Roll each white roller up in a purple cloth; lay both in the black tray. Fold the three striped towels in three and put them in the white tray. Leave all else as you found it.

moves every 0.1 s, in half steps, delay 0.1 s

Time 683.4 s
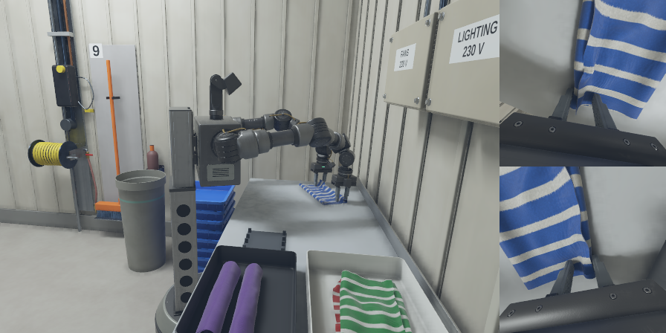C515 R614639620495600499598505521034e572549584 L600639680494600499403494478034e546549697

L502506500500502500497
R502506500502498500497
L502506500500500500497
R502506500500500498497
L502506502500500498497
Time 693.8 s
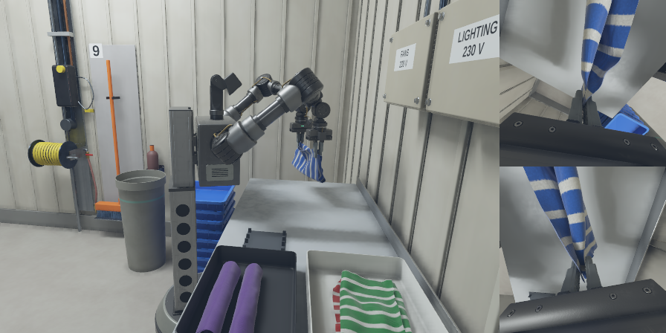C515 R580582609500600500599500517012e550501552 L569582670500600499401500483004e525502712

B500500463
R498498498 L500500498 B500500458
B500500453
R500500498 B500500447
R500500498 B500500443
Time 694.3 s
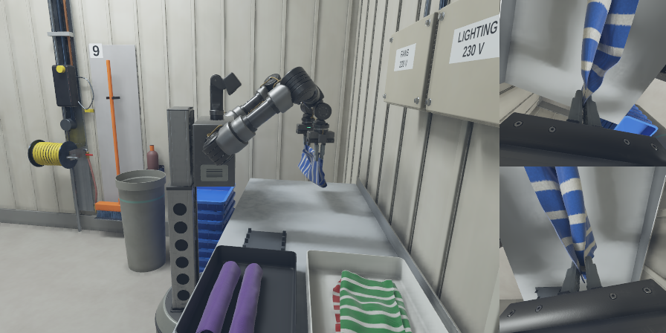C515 R577582589500600500600500501012e538501537 L576582651500600499400500498004e540502698

B500500438
B500500435
R498500498 B500500431
B500500428
L498498498 B500500424
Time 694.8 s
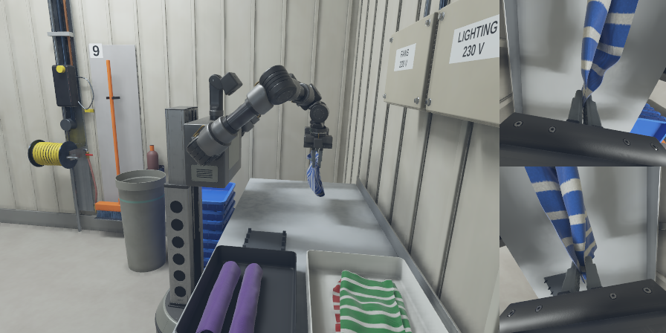C515 R566582559500600500597500477012e515501517 L580582619500600500403500522004e557502674

B500500421
B500500420
B500500418
B500500416
L500500500 B500500415
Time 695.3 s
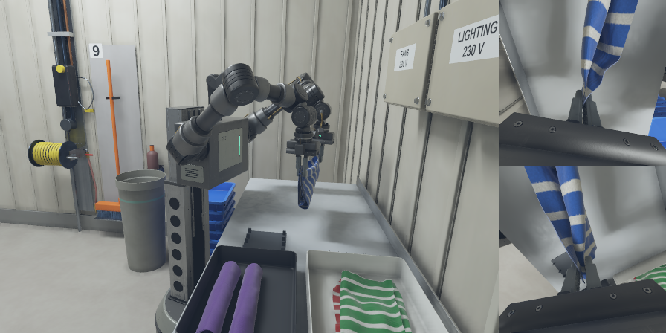C515 R543582527501600500586500449011e481501502 L574581581499600500414500550004e568502639

B500500413
B500500413
B500500412
B500500412
B500500413
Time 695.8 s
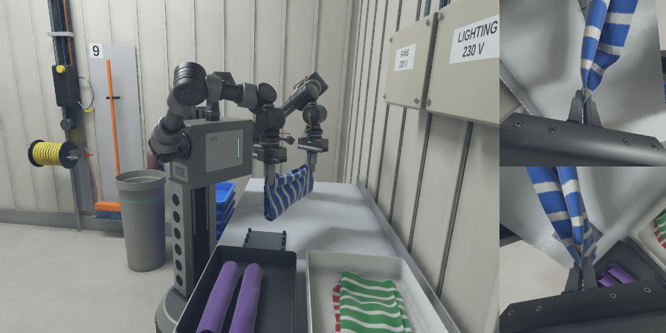C515 R509582502501600500566500425004e443501498 L556582543499600500434500575004e569502600

B500500416
B500500418
B500500418
B500500420
B500500424
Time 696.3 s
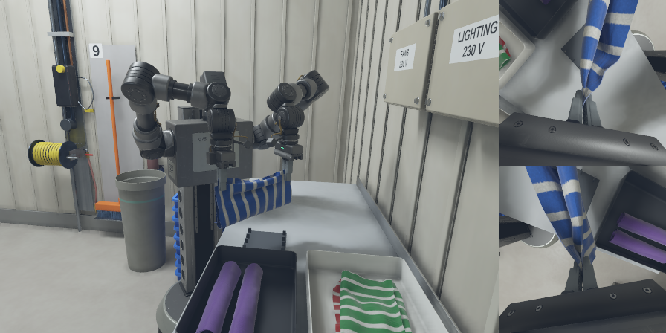C515 R471582490500600500539500408004e406501506 L527582514499600500461500592004e557502565

B500500427
B500500430
B500500434
B500500438
B500500444
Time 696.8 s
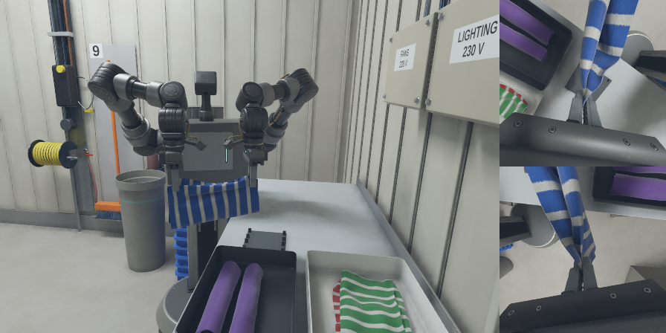C515 R436582489500600500514500401004e379501521 L497582497500600500486500599004e540502539

L502500502 B500500448
B500500452
B500500457
R502500500 B500500463
B500500468
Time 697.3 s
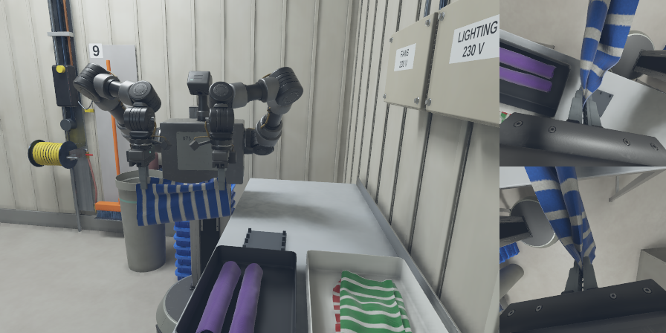C515 R413582494500600500496500400004e364501534 L475582491500600500504500600004e526502525

B500500473
R502498500 B500500479
L502500500 B500500485
R502498500 L504500500 B500500491
R502500500
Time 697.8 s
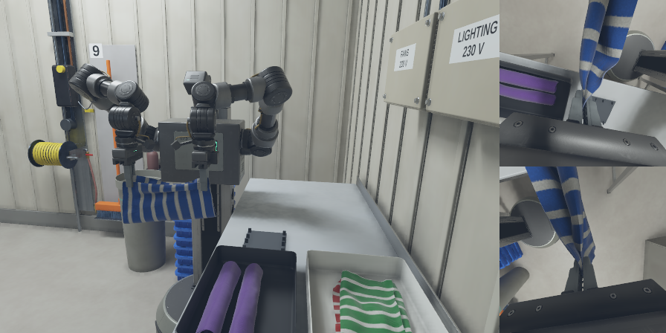C515 R403582497500600500488500401004e358501541 L464582489500600500512500599004e519502520

B505500500
B514500501
B524500500
B532500500
B540500500
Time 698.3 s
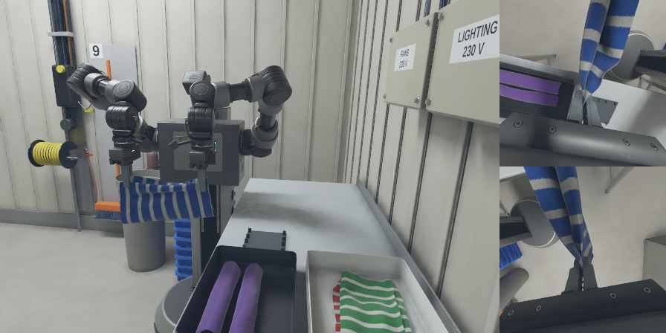C515 R402582490500600499487499401004e357501532 L463581483500600500513500599004e518502510

B547500501
B555500501
L500500498 B560500500
B564500500
B568500500
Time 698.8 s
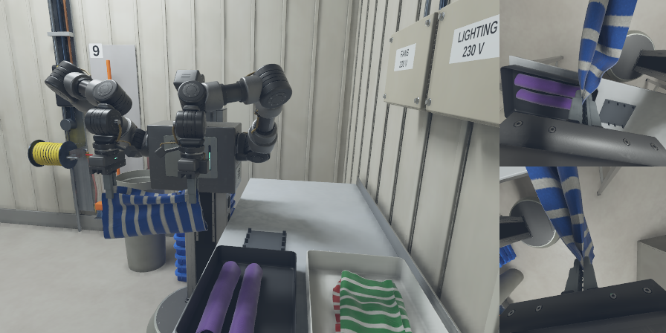C515 R399582462500600499487499401004e353501502 L460581455500600500512500599004e514502481

B570500500
B570500500
B570500500
B568500500
B566500500
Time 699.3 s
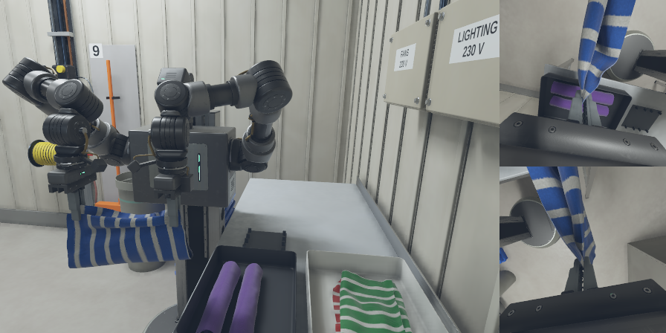C515 R394582425500600500487500401004e349501465 L455582417500600500512500599004e510502444

B561500500
B555500500
B548500500
B541500500
B533500500
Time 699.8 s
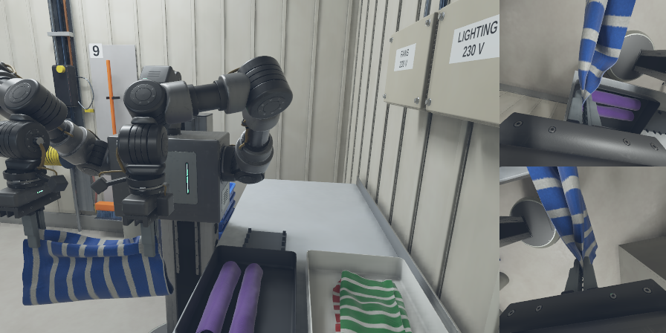C515 R390582395500600500487500401004e345501437 L452582387500600501512499599004e506502416

B525500500
B516500500
B507500501
B501500505
B499500512
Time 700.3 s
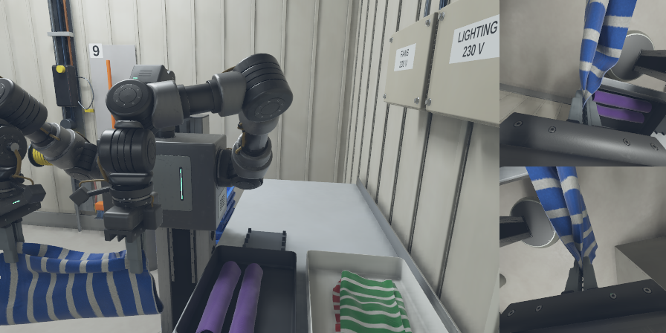C515 R390582385500600500488500401004e345501429 L451582378500600501512499599004e506502409

B499500522
R504500498 B500500531
L504502498500500500500 B500500540
B500500547
B500500555
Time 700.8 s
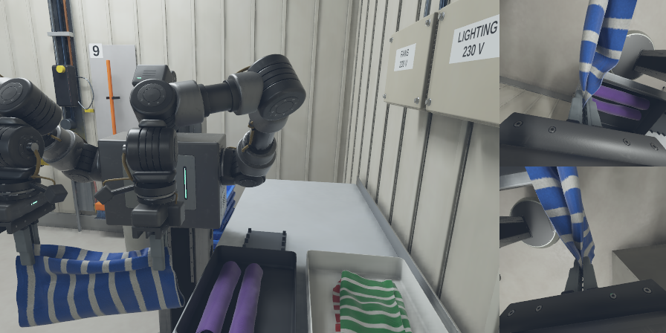C515 R403582381500600500498500400004e355501419 L464582381500600500501500600004e517502419

R502498502 L502498502 B500500561
B500500567
L502500500 B500500572
R502500500 B500500576
B500500579
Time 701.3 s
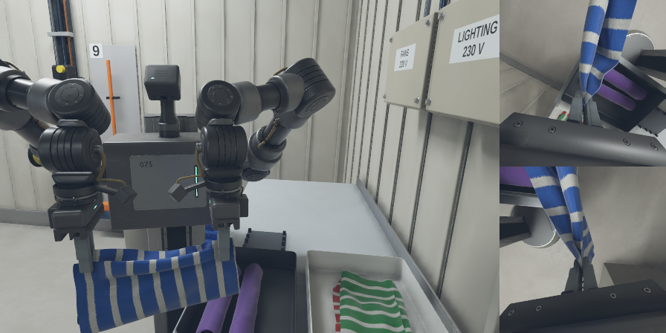C515 R435582377500600500523500403004e381501401 L495582391500600500477500597004e537502442

B500500581
B500500583
L500500502500498500500 B500500583
B500500583
B500500579
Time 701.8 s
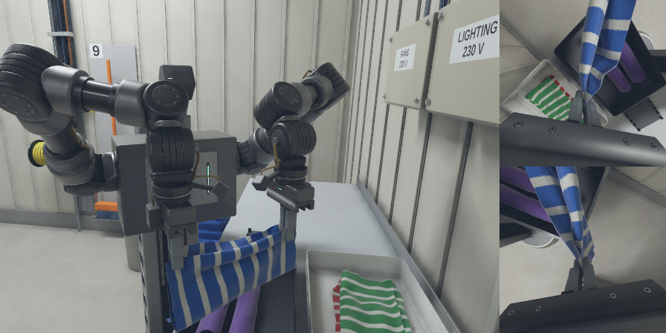C515 R475582383500600500551500414004e416501389 L527582415500600500448500586004e553502476

B500500577
L498498500 B500500574
B500500569
B500500563
B500500556
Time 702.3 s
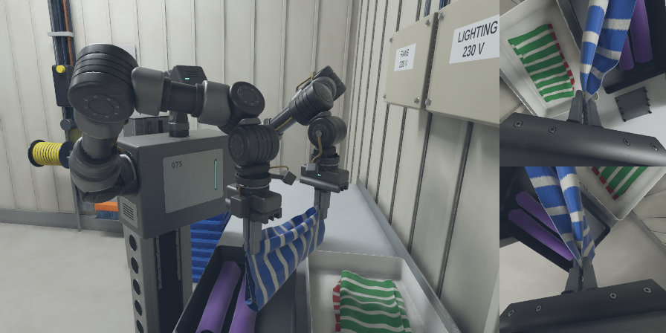C515 R507582398500600500573500431004e448501388 L549582443500600500427500568004e557502508

B500500550
L498498498 B500500542
R498500498 B500500534
L498500498 B500500525
B500500516
